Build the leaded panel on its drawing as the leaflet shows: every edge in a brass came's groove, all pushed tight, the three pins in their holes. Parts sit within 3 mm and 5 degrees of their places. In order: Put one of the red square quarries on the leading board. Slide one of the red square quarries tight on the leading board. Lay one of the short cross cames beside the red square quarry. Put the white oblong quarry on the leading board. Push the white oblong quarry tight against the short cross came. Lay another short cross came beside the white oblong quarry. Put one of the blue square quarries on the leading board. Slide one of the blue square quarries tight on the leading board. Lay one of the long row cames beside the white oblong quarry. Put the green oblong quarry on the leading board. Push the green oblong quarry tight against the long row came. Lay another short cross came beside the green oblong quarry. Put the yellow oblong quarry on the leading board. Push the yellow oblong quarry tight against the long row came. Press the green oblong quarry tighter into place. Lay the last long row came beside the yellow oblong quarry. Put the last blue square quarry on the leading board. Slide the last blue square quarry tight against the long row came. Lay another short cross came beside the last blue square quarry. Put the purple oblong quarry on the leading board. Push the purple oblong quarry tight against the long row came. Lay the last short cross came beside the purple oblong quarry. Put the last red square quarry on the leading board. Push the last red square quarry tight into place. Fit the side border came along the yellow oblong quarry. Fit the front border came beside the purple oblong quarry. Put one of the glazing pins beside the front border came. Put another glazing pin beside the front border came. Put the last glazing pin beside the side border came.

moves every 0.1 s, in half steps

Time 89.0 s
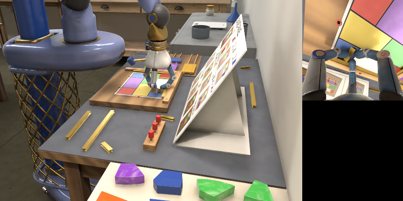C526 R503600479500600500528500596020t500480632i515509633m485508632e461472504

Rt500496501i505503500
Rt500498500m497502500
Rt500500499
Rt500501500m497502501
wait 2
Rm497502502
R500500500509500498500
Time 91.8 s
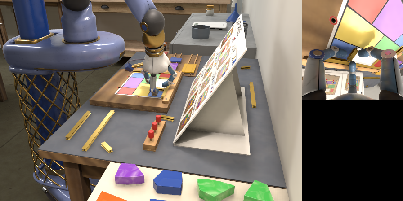C526 R503599480507596525525474593035t500474632i522513633m478513633e450478491

R502454506475502505500t500485512i515509513m485509513
R512458539480518507500
R523470570490536506500t500494507
R531486595495548504500
R534496608495554504500
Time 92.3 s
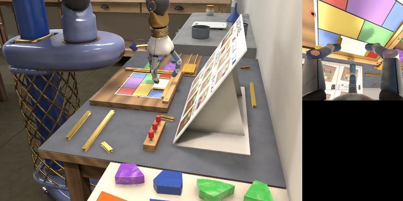C526 R508590494506599510548488587069t500459645i537522646m463522646e456465509

R538498612495558504500
R538500612497558503500t500499500
R536500614498558504500
R536498614497558505500t500499500
R538500612497558505500
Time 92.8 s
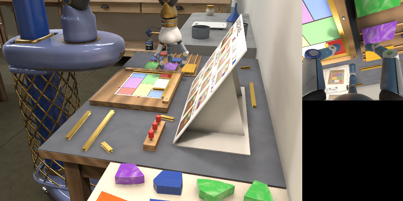C526 R518590525506600503587494549070t500458645i537522646m463522646e468461532

R538500612498558504500
R538500612498558504500
R538500612500558506500
R537500608501556504500
R532502596500550503500
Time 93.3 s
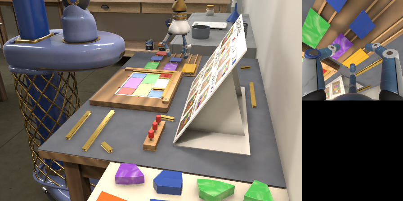C526 R529590555501600500600499495070t500457645i537522646m463522646e476465555

R524506569500536503500
R512512539501520502500
R504510515502508499500
R501502504502502499500
R500500500
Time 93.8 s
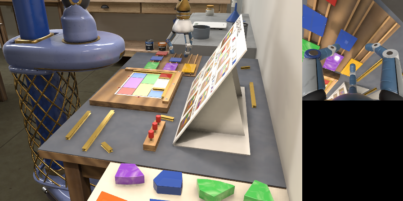C526 R532592566500600500597500477070t500457645i537522646m463522646e479468563

hold
hold
hold
Rt500494500i498499501m502499501
hold
Rt500494500
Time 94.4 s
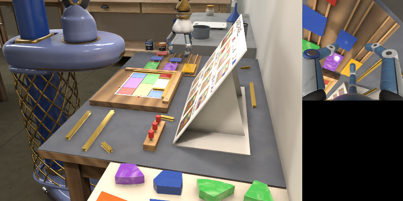C526 R532592566500600500597500477071t500453645i536521646m464521646e479468562

Rt500494500i498499501m502499501
Rt500494500
Rt500494500i498499501m502499501
Rt500495500i498499501m502499501
Rm502499501
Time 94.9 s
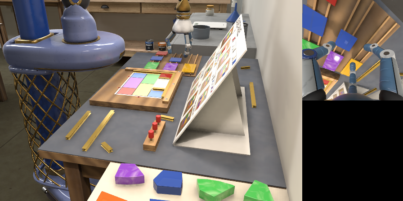C526 R532592566500600500597500477073t500444645i534520648m466520648e479468562

Rt500497500i498499501m502499501
Ri498499500m502498500
Ri497498500m503498500
Rt500499500i497498500m503498500
R500502500
R501516504500502500500t500499500i497498500m503498500
R501530510i497498500m503498500e517518517
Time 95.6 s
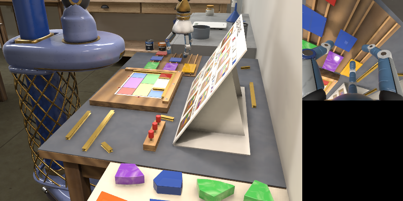C526 R532593566500600500597500476068t500441645i530517648m471517648e480469563

R499534508i497498500m503498500
R500528506t500499501i497498500m503498500
R498522501i497498500m503498500
R500516500t500499501i497498500m503498500
R500508500t500498500i497498499m504498499
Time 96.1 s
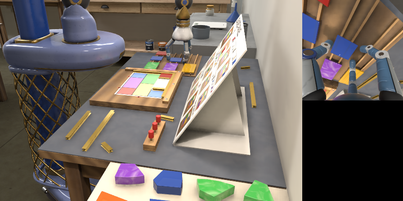C526 R532601568500600500597500476062t500439646i525514648m475514648e484473565

R500502500t500497500i496498499m504498499
hold
Rt500498500i498499500
Rt500508500
Rt500508501i498499500m502499500
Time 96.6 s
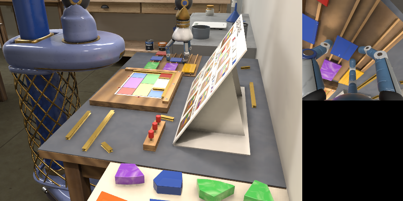C526 R532601568500600500597500476056t500441646i522512647m479512647e484473565

Rt500507501
Rt500505500
Ri498499499
Rt500505499m502499499
Rt500506499
Rt500507500
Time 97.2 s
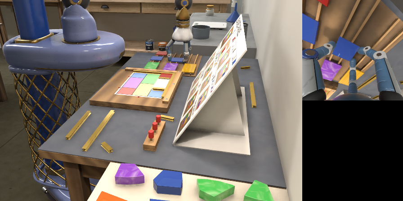C526 R532601568500600500597500476050t500446646i519512647m481512647e484473565

Rt500507500i498499500
R502498499500502500500m502498500
hold
Ri498498499
hold
